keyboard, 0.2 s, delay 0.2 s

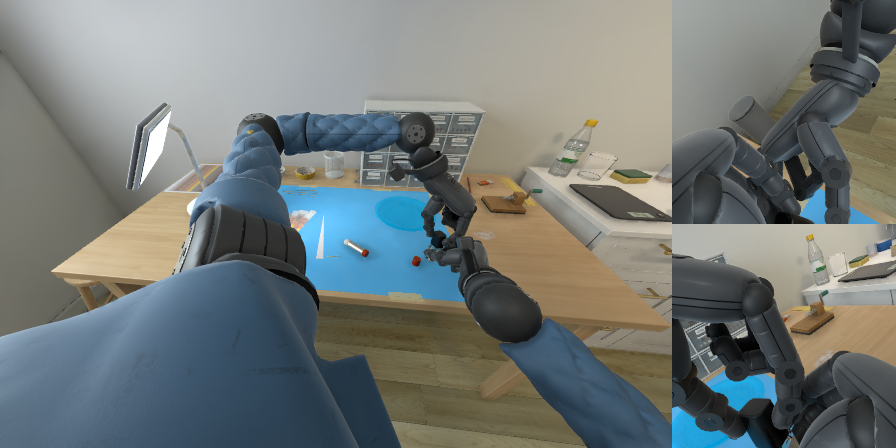R 225 360 356, -41 54 74, 88 0 48, 23, tips 18 27 123, 25 67 125, 6 66 124, -14 43 56. L 226 322 361, 0 100 0, -85 0 53, 10, tips 14 -26 123, 25 -60 124, 6 -44 67, -13 -40 59. Camera 473, 0 62 78, 100 0 0

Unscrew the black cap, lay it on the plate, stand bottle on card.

R> x14 L> a1 r1 w1 q18 x10 middle 0 -1 -1
